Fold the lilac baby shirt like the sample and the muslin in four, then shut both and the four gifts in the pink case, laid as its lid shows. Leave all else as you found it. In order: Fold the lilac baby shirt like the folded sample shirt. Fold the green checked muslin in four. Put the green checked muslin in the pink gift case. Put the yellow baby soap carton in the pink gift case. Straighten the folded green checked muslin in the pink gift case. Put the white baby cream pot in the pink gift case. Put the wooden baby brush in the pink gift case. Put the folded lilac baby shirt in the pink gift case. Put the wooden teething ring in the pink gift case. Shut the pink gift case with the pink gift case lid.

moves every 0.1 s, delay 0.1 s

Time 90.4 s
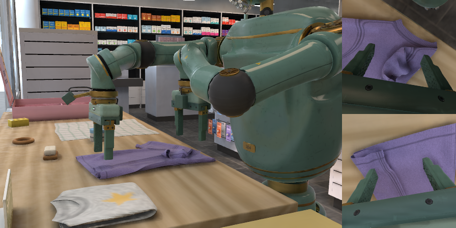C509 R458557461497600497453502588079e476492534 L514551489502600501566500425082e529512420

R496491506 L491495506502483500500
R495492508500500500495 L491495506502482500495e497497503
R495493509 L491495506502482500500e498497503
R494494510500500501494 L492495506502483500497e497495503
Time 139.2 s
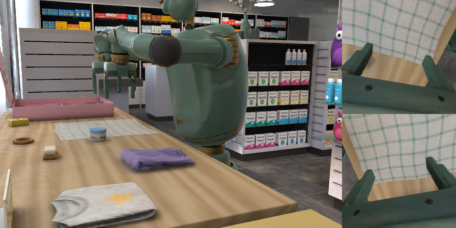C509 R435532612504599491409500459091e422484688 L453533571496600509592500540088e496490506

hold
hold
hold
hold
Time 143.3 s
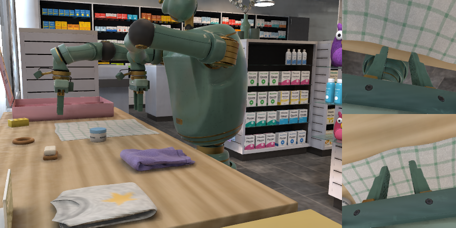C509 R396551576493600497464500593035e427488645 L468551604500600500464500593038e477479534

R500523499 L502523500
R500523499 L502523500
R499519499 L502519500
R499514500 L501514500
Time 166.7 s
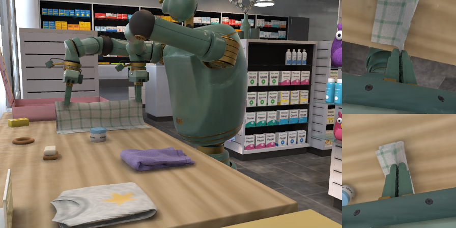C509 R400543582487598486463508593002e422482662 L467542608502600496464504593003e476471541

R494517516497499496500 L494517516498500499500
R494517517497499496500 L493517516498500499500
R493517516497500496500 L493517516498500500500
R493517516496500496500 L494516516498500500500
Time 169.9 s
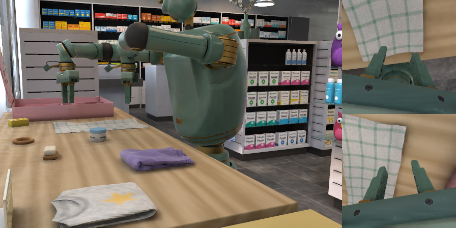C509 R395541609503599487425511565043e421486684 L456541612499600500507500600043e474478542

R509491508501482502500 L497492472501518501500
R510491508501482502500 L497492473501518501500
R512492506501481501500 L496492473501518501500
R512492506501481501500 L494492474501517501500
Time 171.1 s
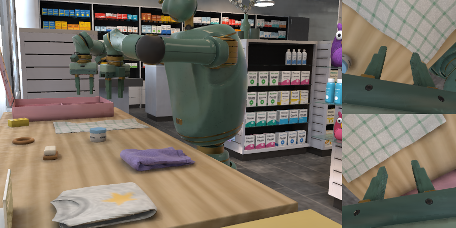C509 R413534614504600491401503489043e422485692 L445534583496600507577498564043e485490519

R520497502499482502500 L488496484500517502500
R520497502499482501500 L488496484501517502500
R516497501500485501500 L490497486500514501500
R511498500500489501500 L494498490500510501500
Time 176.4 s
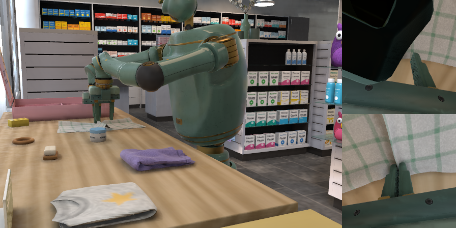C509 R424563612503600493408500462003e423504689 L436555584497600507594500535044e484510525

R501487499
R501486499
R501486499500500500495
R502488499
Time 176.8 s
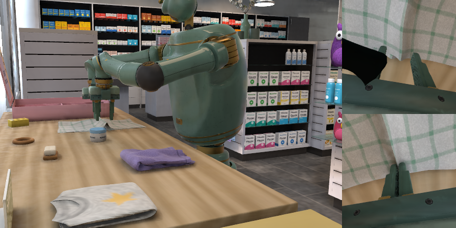C509 R424558612503600493408500462002e422501689 L436555584497600507594500535044e484510525

R501489498
R501491499
hold
R501498500
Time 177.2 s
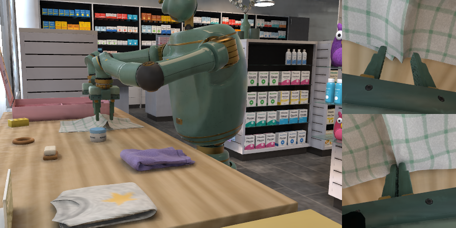C509 R424554611503600493407500462002e422499688 L436555584497600507594500535044e484510525

hold
hold
hold
L499501498502499501504e504508498
L498504495503499502506
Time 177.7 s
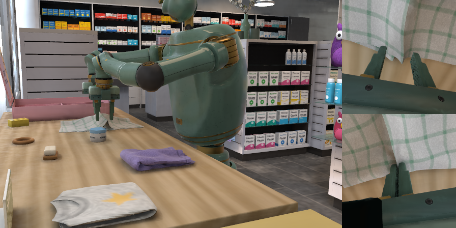C509 R424554611503600493407500462002e422498688 L436555584497600507594500535044e484510525

L498509495503499502500
L499512497503499501500
L499513499
L499513499
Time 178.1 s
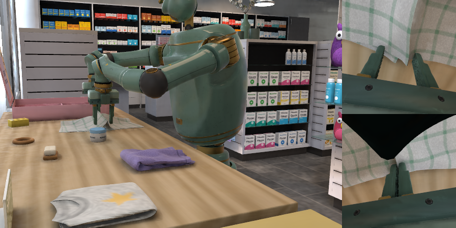C509 R424554611503600493407500462002e422498688 L435560582495599512593500537050e487516524

L500511500
L500509500500500500503
L500506500
L500504500
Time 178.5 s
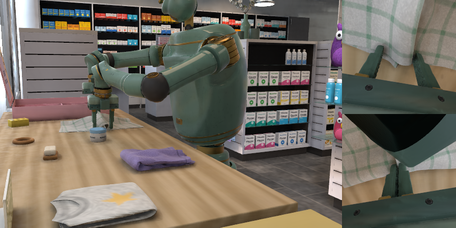C509 R424554611503600493407500462002e422498688 L434564582495599512593500537053e488519524

L501502500500500500497
hold
hold
hold
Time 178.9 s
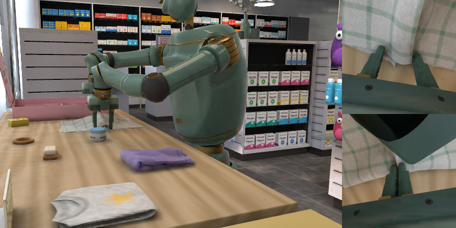C509 R424554611503600493407500462002e422499688 L435564582495599512593500537050e488519524

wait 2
L501502500499499501496
L503502501499499501490
L504502501
L504503502500500500492
R500499500 L505503502
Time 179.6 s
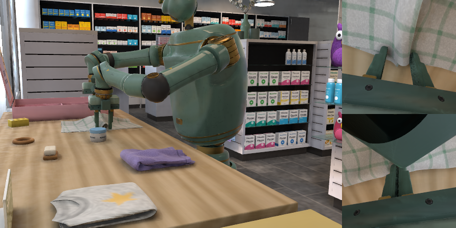C509 R424554611503600493407500462002e422499688 L435564582495599512593501537032e488519524

L505503502500501500495
L505503502
L505503502500500500500
hold
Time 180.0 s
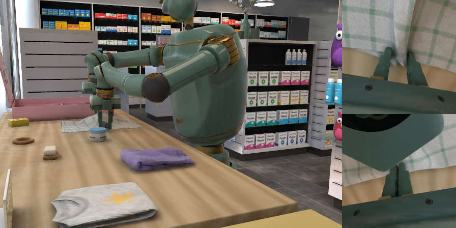C509 R424554611503600493407500462002e422498688 L437564583495599512593501537026e488519524

hold
hold
L503503501500500500494
L504502501500500500490
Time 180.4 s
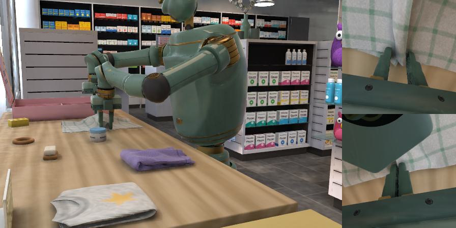C509 R424554611503600493407500462002e422498688 L437564583495599512593501537026e489519523

L505502502
L505502502500500500492
L505502502
L505501501499500500495
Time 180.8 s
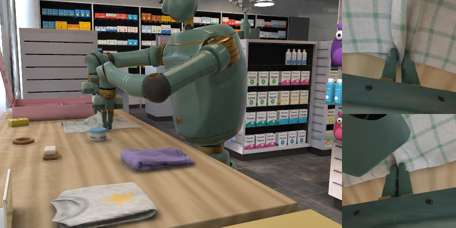C509 R424554611503600493407500462002e422498688 L439564584494599512593501537010e489519523

L504501501499500499495
L503500501
hold
hold
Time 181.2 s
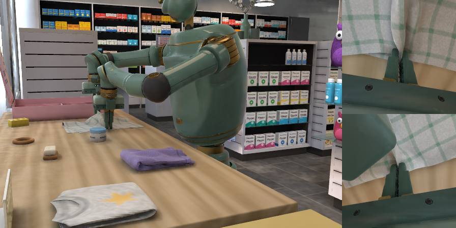C509 R424554611503600493407500462002e422498688 L440564584495599512593500537004e489519523

L501500500500500500490
hold
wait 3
R500495500 L500495500
R501490500500499500500 L498490499
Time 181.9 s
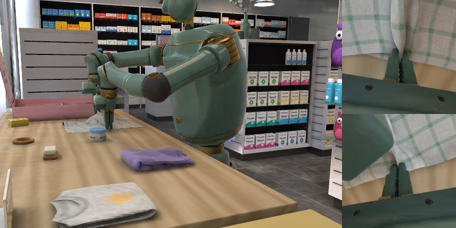C509 R424554611503600493407500462002e422498688 L440564584495599512593500537004e489518523

R501484500499499500500 L496483498500499500500
R501481500499499500500 L494478498
R500479500 L494476498500499500500
R501478501500499500500 L495475498499499500500
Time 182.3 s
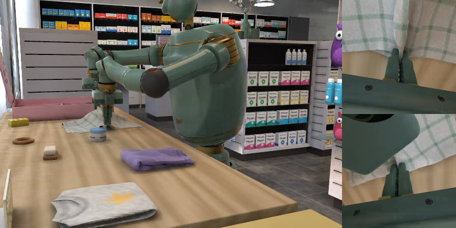C509 R424548611503600492408500461002e421495689 L438558583495599512592500538004e487514522

R501478500 L497475499e495484500
R501478500 L498475500500499500500
R501479500 L499475499
R501479500 L500475499
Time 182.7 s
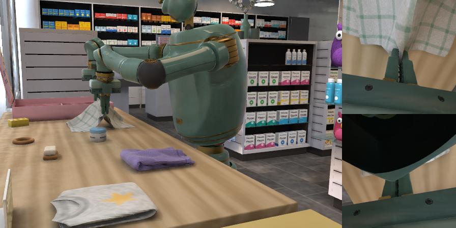C509 R424539611503600492408500460002e421489688 L436548583495599511592500539004e485507522

R501478500 L501475500
R501478500 L501474501
R501478500 L500474501
R500478500 L500475500
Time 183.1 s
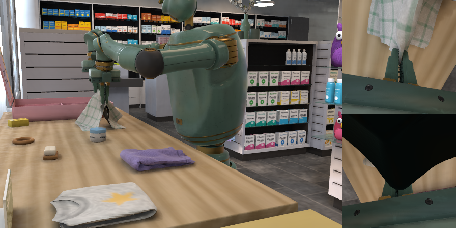C509 R424529611503600492408500460002e422482688 L436536583495599511592500540004e483496522

R500478500 L501475500
R501479500 L501475500
R501479501 L501474500e498484502
R501479501 L500475501
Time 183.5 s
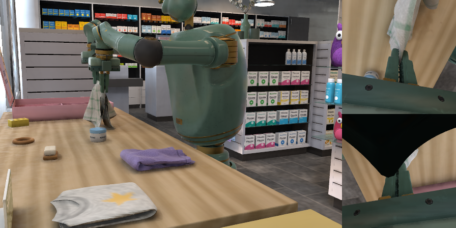C509 R424520611503600492408500460002e422476688 L436526583495599511592500540004e483488522

R501483500 L500480500
R501487500 L501486500
R501493500 L501492500
hold
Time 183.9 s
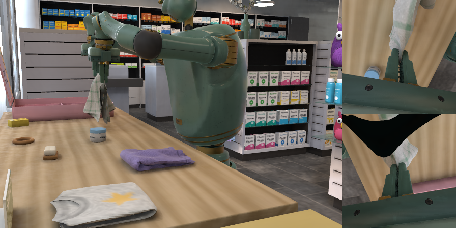C509 R424514611503600492408500460002e423473687 L436519583495599511592500540004e483484522

hold
hold
hold
hold
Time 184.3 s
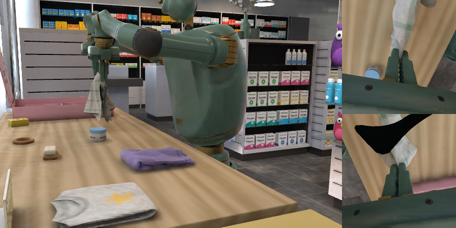C509 R424514611503600492408500460002e423472687 L436518583495599511592500540004e483484522

hold
hold
hold
hold
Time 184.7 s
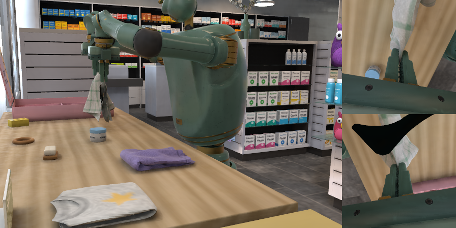C509 R424514611503600492408500460002e423472687 L436518583495599511592500540004e483484522

hold
hold
hold
hold
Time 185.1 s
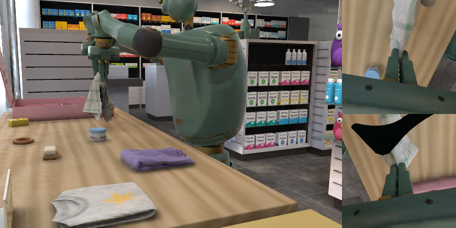C509 R424514611503600492408500460002e423472687 L436518583495599511592500540004e483484522

hold
R498496497499500500500 L498496497500500501500
R495492493499500501500 L495492493499500502500
R492487488499500503500 L492488487499499503500
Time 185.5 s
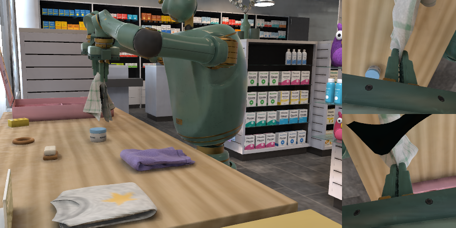C509 R424514611503600492408500460002e423472687 L436517582495599511592500540004e483484522

R490484484498500504500 L489485484499499503500
R488483483498500504500 L488482482498500504500
R488483483498500504500 L488482483498500504500
R488482483498500504500 L488483483498500504500
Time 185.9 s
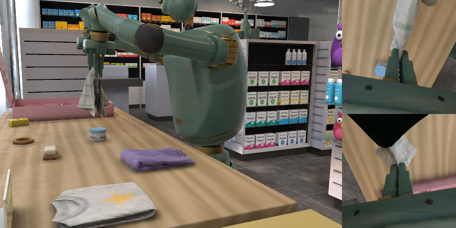C509 R419508605499599490408495460002e423469681 L432512576491599509592505540004e484480521

R488482483498500505500 L487483483498500504500
R488483483498500505500 L487483482498499504500
R489483484498501504500 L488483483498499504500
R491486487498501503500 L491485486498500504500
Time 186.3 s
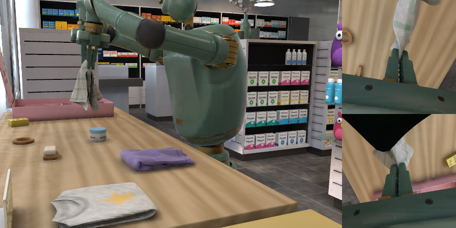C509 R413500596493599487409488461002e424464673 L425504568485599506591511540004e485476521

R494490491499500503500 L494490490499500503500
R497494495 L497494495
R499497498
hold
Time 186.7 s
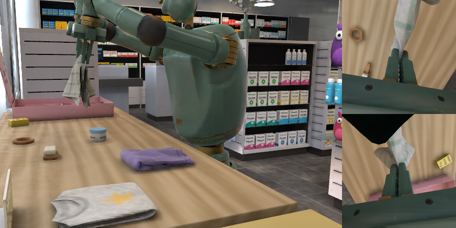C509 R411496593490599486409485461002e425463670 L423500564482598505590514540004e485475520

hold
hold
hold
hold
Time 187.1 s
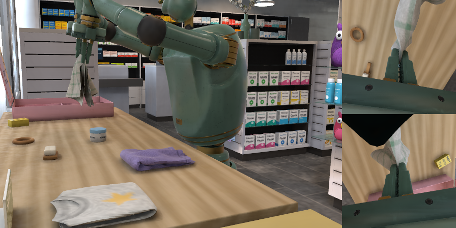C509 R411496593490598486409485461002e425463670 L423500564482598505590515540004e485475520

hold
hold
hold
B500498500
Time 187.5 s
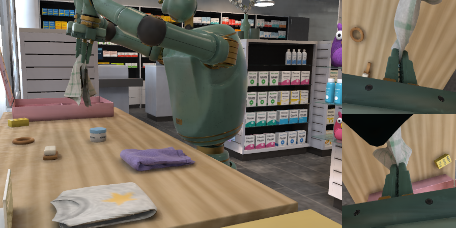C509 R411496593490599486409485461002e425463670 L423500564482598505590515540004e485475520

B500493500
B500485500
B500476500
B499468500
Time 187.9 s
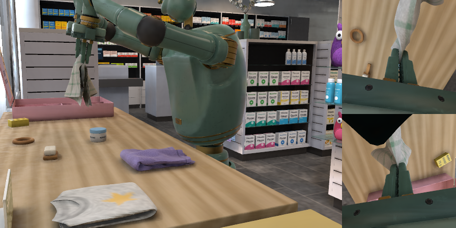C509 R409496596490599486409485461002e423463675 L421500568482598506590515540004e483475526

R500500502499500500500 B499460500
B499452500
B500446501
B500441500
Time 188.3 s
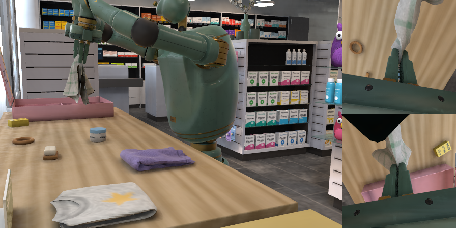C509 R404496610490598486409485461002e417463688 L416500582482598505590515540004e478475538

B499438500
B499435500
B499434500
B499434500
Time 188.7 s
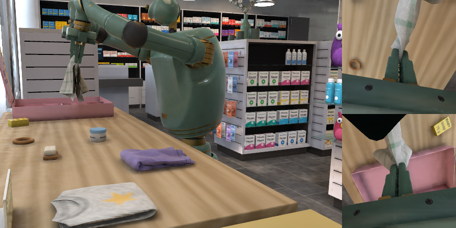C509 R393496634490598486409485461002e407464711 L405500605482598505590515540004e468475562

L500500500 B499436500
B499439500
B499443500
B500449500
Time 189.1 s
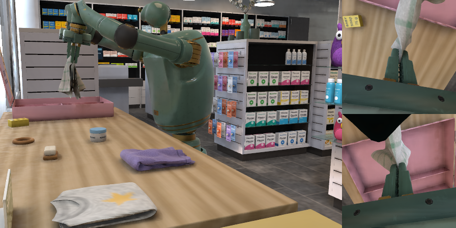C509 R381497662490598485409485461002e395464741 L393500633482598505590515540004e455475592

B500456500
B500462500
B499471500
B499480500
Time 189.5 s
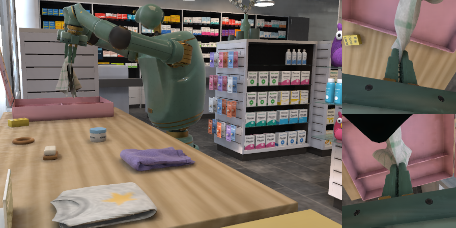C509 R374497678490598485409485461002e388464756 L386500649482598505590515540004e449475606

B500489500
hold
hold
hold
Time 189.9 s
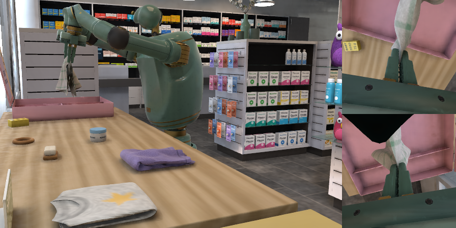C509 R373497681490598486409485461002e387464759 L385500653482598505590515540004e448475609

hold
hold
hold
hold
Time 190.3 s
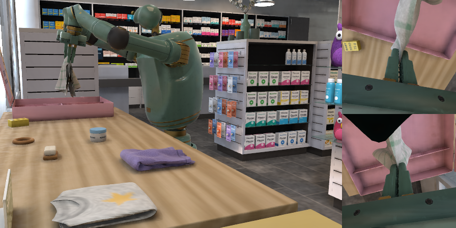C509 R373496681490598486409485461002e387464759 L385500653482598505590515540004e448475609

hold
hold
hold
hold
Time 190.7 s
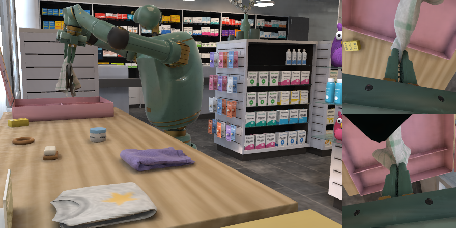C509 R373496681490598486409485461002e387464759 L385500653482598505590515540004e448475609

hold
hold
hold
hold
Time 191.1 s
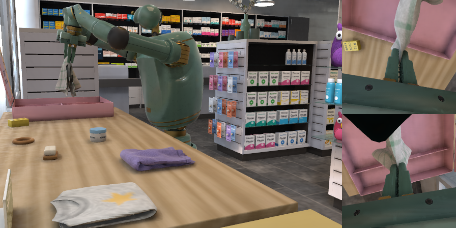C509 R373496681490598486409485461002e387464759 L385500653482598505590515540004e448475609

hold
hold
hold
hold
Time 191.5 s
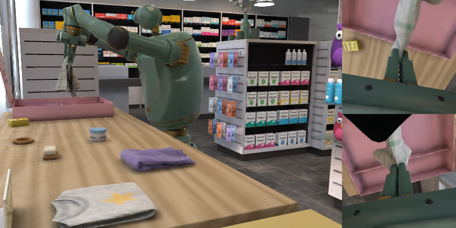C509 R373496681490598486409485461002e387464759 L385500653482598505590515540004e448475609

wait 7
R504503502 L504503502
R508508505 L508508505500501500500
R512513507500501499500 L511513507500501499500
R514516509501501498500 L514516509
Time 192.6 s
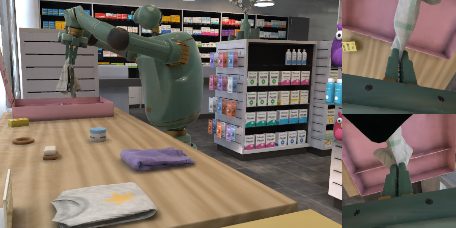C509 R375499682490598485409485461002e387464760 L387503654482598505591515540004e448476608

R514519509501501498500 L514518510501501498500
R514520509501501498500 L514520509501502498500
R511522507501501497500 L510522507
R507524504 L506524504501501498500
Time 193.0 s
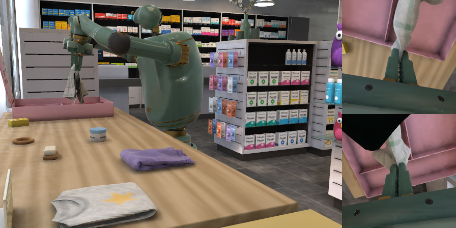C509 R381507686492599487408488463002e385468764 L392511657484599506592512538004e449480606

R501525501501500498500 L501525501
R497524499501500498500 L497524499500500498500
R491522497500500498500 L491521496
R486519495 L486518494499500499500e495518506
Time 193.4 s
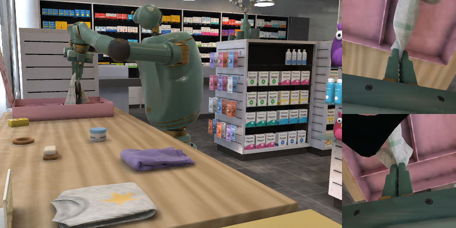C509 R381517686496599488408491463002e384474765 L392521658487599507592509538004e449487605

R482515493499500500500 L482515493
R480513493 L480513492
R479512493498500501500 L480511493499500501500
R479512493 L480512493498499502500
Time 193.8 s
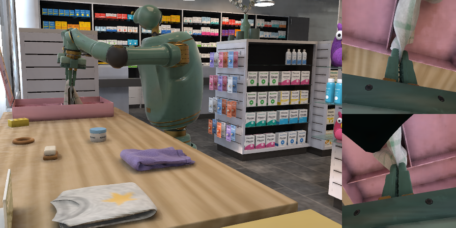C509 R372525683496599487408492463002e383481762 L383528654488599506592509537004e446494609

R479512492498500502500 L479512492497499502500
R479512492497500503500 L479512491497500503500
R479513492497501504500 L479513492497500504500
R479513492497501504500 L479513492497500504500
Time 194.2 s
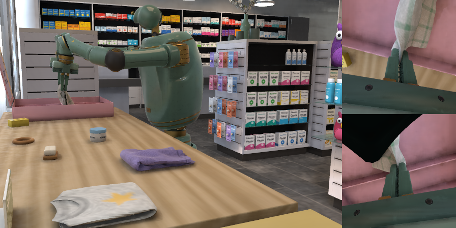C509 R363530680494598484408488463002e382487759 L374534651485599502592513538004e443498614

R479513492497500505500 L479513492497500505500
R479514493497500505500 L479513492497500506500
R479513493496501505500 L480513492497499506500
R480512492496501505500 L480512492497499505500
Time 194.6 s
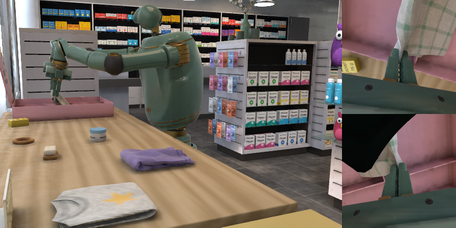C509 R355536677489597480408482464002e382491757 L366539648480598499591519537004e441501617

R483510493497500505500 L483510493497500504500
R488508495498500504500 L488507495497500504500
R494504498 L494503498
hold
